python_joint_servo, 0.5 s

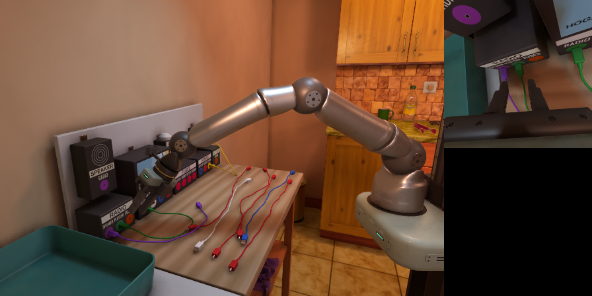R joints -12 54 -8 63 19 27 28, 832 131 82, 59 15 -79, -40 -80 -44, 32. Torso joints 503. Base. Camera 569 856 454, 3 -96 -26, -100 -3 -1
arm.servo_j([-0.216, 0.943, -0.133, 1.096, 0.335, 0.471, 0.496])
arm.gripper.move(0.032)
torso.move(0.503)
base.move(0.000, 0.000, 0.000)

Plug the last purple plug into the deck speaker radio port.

arm.servo_j([-0.494, 0.776, -0.555, 1.482, 0.116, 0.473, 0.774])
